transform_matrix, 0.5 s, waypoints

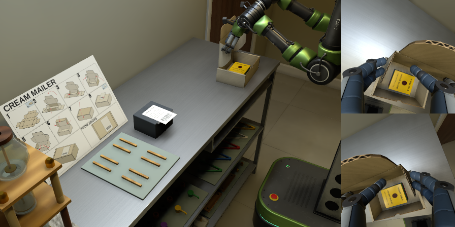R 527 -74 184, 46 6 -89, -25 -95 -19, 49, tips 0 -33 146, 12 32 146, -12 35 147. L 523 81 184, 46 -4 -89, 29 -94 19, 49, tips 0 33 145, 12 -32 147, -12 -35 147. Base. Camera -14 1488 891, 41 -69 -59, -86 -51 0
right matrix: 0.854 -0.245 0.460 0.527 -0.306 -0.950 0.062 -0.074 0.421 -0.194 -0.886 0.184; gripper: 0.049; thumb: 0.000 -0.033 0.146; index: 0.012 0.032 0.146; middle: -0.012 0.035 0.147
left matrix: 0.837 0.289 0.464 0.523 0.345 -0.938 -0.038 0.081 0.424 0.191 -0.885 0.184; gripper: 0.049; thumb: 0.000 0.033 0.145; index: 0.012 -0.032 0.147; middle: -0.012 -0.035 0.147
base: 0.000 0.000 0.000

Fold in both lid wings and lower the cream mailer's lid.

right matrix: 0.854 -0.204 0.479 0.522 -0.258 -0.965 0.049 -0.068 0.452 -0.165 -0.877 0.181; gripper: 0.046; thumb: 0.000 -0.034 0.146; middle: -0.012 0.027 0.146
left matrix: 0.838 0.254 0.483 0.519 0.301 -0.953 -0.021 0.074 0.455 0.163 -0.875 0.182; gripper: 0.046; middle: -0.012 -0.027 0.146
